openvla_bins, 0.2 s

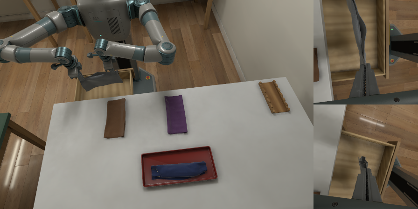R -478 -166 1258, 1 34 94, -21 -92 34, 2. L -285 -212 1272, 1 34 94, -21 -92 34, 3. Base. Camera 1934, -6 -51 -86

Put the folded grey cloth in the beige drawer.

127 119 141 129 131 134 7 129 124 137 130 131 133 0 128 128 128
